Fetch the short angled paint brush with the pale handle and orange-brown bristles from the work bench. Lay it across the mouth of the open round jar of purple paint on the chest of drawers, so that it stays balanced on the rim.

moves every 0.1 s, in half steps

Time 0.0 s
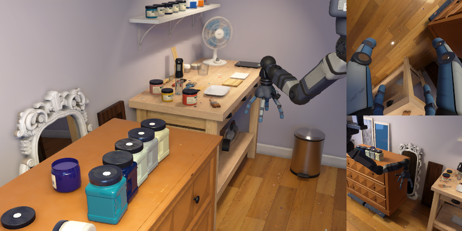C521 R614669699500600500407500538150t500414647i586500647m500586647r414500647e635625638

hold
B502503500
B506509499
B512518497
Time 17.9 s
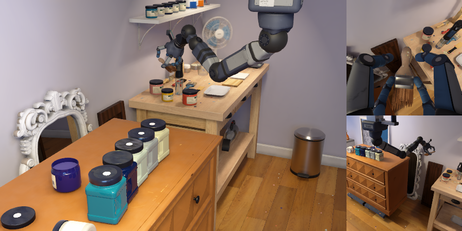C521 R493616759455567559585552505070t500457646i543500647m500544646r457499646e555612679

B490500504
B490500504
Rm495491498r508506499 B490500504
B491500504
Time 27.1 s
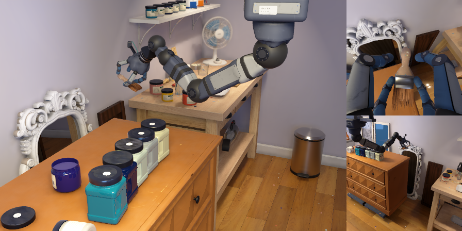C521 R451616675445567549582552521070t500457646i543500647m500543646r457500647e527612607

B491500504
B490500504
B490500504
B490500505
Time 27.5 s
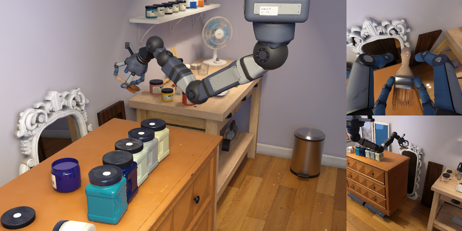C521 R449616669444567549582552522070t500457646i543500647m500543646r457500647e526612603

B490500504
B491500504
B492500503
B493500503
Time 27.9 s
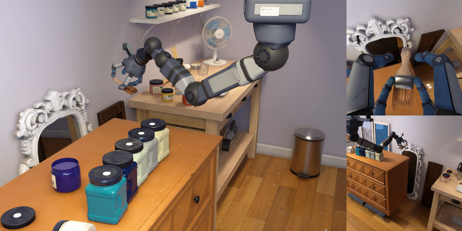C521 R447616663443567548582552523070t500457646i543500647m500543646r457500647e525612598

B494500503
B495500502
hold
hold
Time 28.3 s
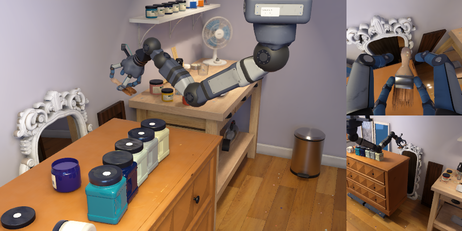C521 R446616660443567548582552524070t500457646i543500647m500543646r457500647e524612596

Rr511506497 B500500501
B499500501
B498501501
B497501501
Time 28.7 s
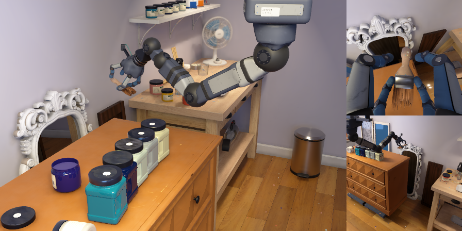C521 R446616660443567548582552524070t500457646i543500647m500543646r457500646e524612595

B496500501
Rr510507497 B495499502
B494500502
B494500503
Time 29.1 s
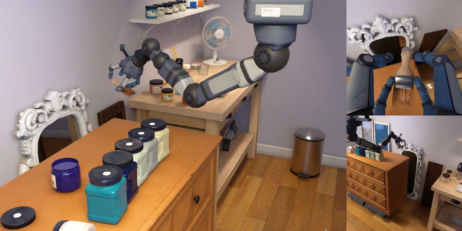C521 R445616657443567547582552525070t500457646i543500647m500543646r457500646e524612593

B493500503
Rr510507498 B493500503
B492500503
B491500504
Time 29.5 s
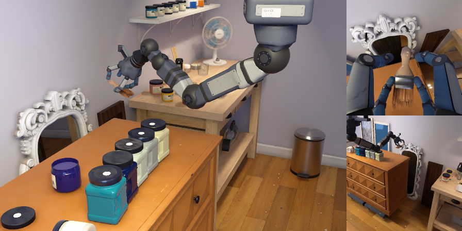C521 R444616653442567547581552525070t500457646i543500647m500543646r457500646e523612589

B490500504
Rm492489498r510507498 B489500505
B489500505
B488500505
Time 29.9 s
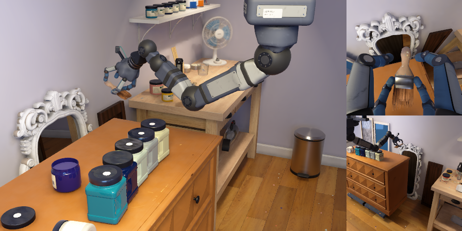C521 R442616646442567546581552526070t500457646i543500647m500543647r457500646e522612584

B488500505
B487500505
B486500506
B486500506
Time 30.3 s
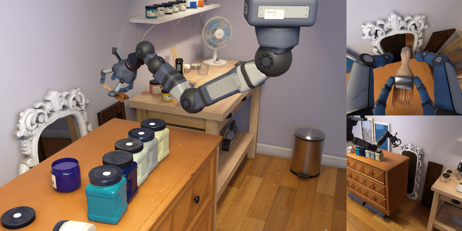C521 R439616638441567545580552528070t500457646i543500647m500543647r457500646e520612577

Rm493490498 B485500506
B485500506
B485500507
B484500507
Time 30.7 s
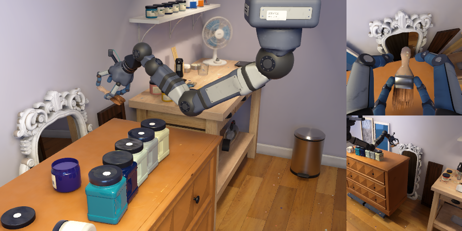C521 R437616630440567544580552529070t500457646i543500647m500543647r457500646e519612570

B483500507
B483500507
B484500507
Rr511507498 B483500507
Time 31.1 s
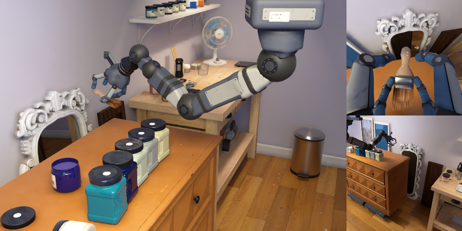C521 R434616619439567542579552531070t500457646i543500647m500543647r457500646e518612561

B483501507
Rm493489497r511507499 B482501507
B482500508
B482499508
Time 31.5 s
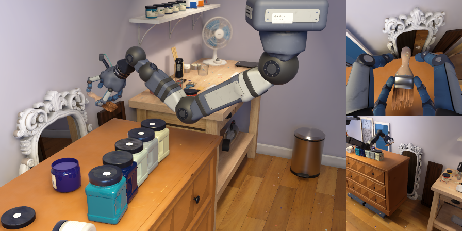C521 R432616608438567541579552533069t500457646i543500647m500543647r456500647e516612552

B483500508
B483500507
Rm493490498r511507497 B482500507
B482500507
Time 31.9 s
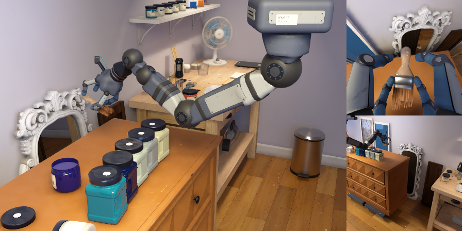C521 R429616597437567540578552535069t500457646i543500647m500543646r456500647e515612543

B482500508
B483500508
B483500507
Rr511508497 B483500507
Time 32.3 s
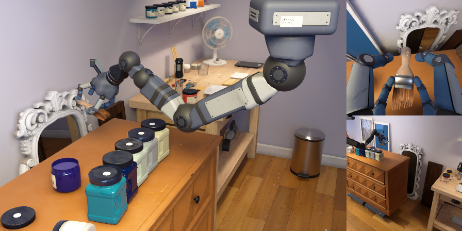C521 R427616586436567538577552536070t500457646i543500647m500543647r457500647e514612534

B483500507
B484500507
B484500507
B484500506
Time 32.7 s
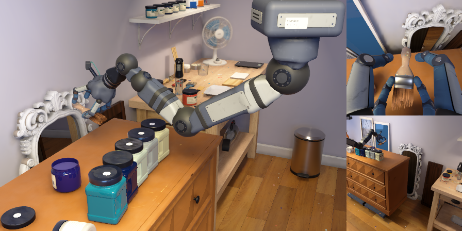C521 R426616576436567537576552538070t500457646i543500647m500543647r457500647e514612526

Rr511508496 B485500506
B486500506
Rm493490497 B486500506
B486500506
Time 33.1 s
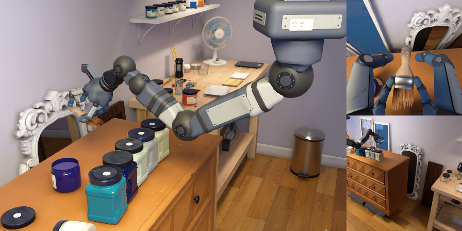C521 R424616567435567536576552539070t500457646i543500647m500543647r457500646e514612518

B487500506
Rr510508498 B487500505
B488500505
B489500505
